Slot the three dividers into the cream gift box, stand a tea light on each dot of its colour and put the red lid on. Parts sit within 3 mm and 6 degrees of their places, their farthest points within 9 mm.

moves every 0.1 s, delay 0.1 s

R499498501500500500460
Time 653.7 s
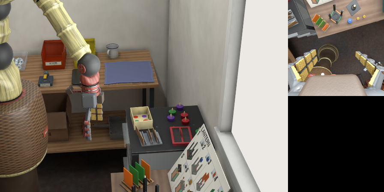C529 R450740620499600500487500401132e388598662

R501500505500502500460
R505504511500504499460
R510511523500508499500
R516518534500513499460
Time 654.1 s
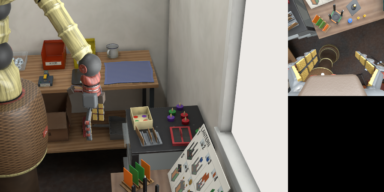C529 R453742624500600500481500402125e390598663

R520523543500516500460
R522525547500518500460
R523525547500518499460
R523525547501518499460
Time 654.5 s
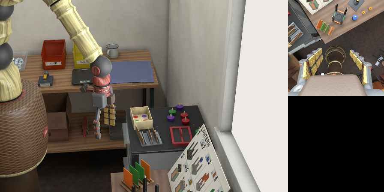C529 R462753641499600499458499409090e400603668

R522525546501518499460
R522524546501518499460
R522525546501518499460
R523525546501518499460
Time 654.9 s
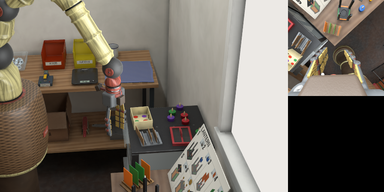C529 R472763659500600499437499422053e410609675

R523525546501518499464
R523525545501518499500
R522525545501518499500
R522525545501519500500
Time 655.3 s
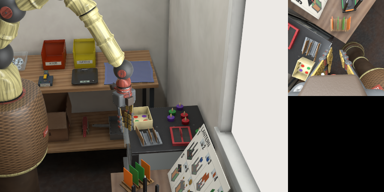C529 R481774677500600499420499440018e421618684

R522524545501518499500
R522524544501518499500
R520522540501516499500
R517518533501514499500
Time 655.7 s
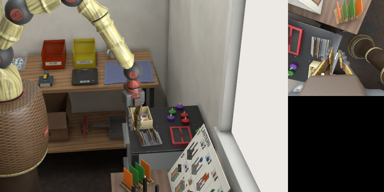C529 R491784695499600499408499462018e431628693

R512512524501510499500
R508507515501507499500
R503503507
R501500502
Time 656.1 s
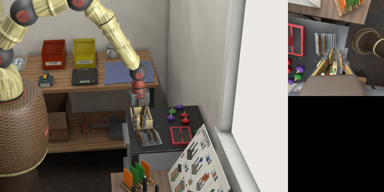C529 R495789702500600500404500472018e434633698

hold
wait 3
R498498499
R497497498
R497497498500501500500
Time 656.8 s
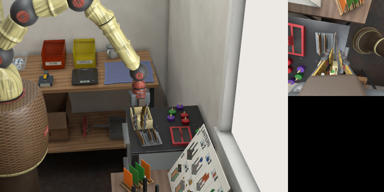C529 R495789703500600500404500472018e434633698

hold
R499498499
hold
hold
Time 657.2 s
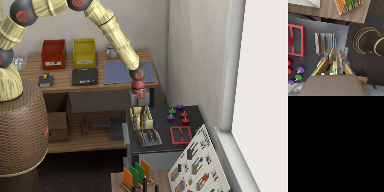C529 R495788702500600500404500472018e434633698

R499504498500499500500
R499511496
R499521494
R500526494
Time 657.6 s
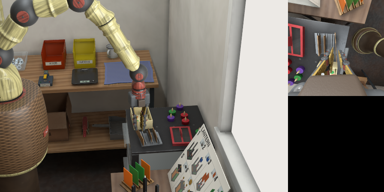C529 R495792702500600500404500472018e436636697

R500526495500499500500
R500522497
R499515499
R496516498
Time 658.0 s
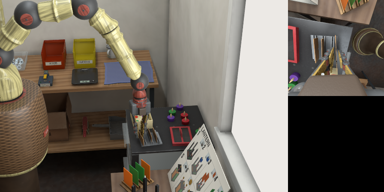C529 R496800701501600500404501471017e439642697

hold
R493516497
hold
hold
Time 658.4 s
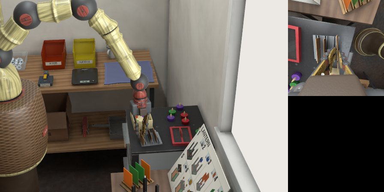C529 R498800701502600501404502471016e439643697

hold
hold
hold
R489509496499501503500
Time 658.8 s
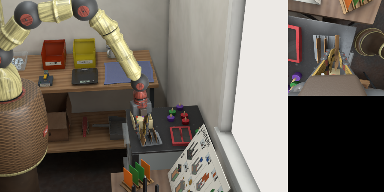C529 R498801701503600501404503471017e439643697

R488505496499502503500
R489501496
R490497497499502502500
R492495498499502502500
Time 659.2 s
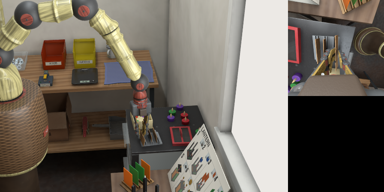C529 R496800700501600501404501473016e439641696

R495493500
R499493500
hold
hold
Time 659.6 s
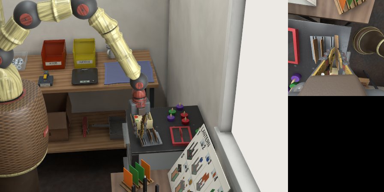C529 R495799700500600500403500474017e438640697

hold
hold
hold
hold
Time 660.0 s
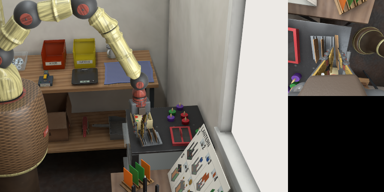C529 R495799700500600500403500474018e438640697

hold
hold
R498498500500501500482
hold
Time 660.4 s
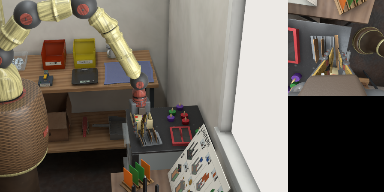C529 R495799700500600500403500474018e438640697

hold
hold
hold
hold
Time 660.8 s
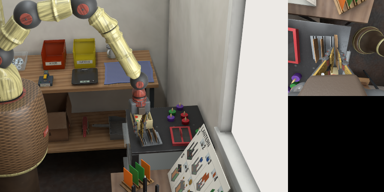C529 R495799700500600500403499475007e438640697

hold
R499499499
hold
hold
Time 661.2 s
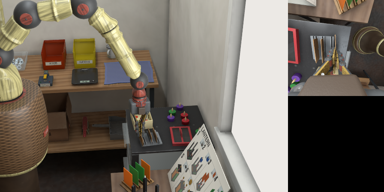C529 R495799700500600500403499475001e438640697

hold
hold
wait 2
R499498499
R499492499
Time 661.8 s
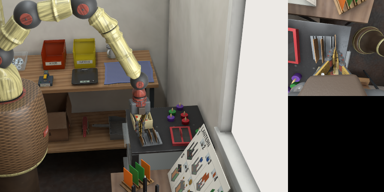C529 R495799700500600500403499475001e438640697

R499485499
R499476500
R498472502
R499472512499501499500
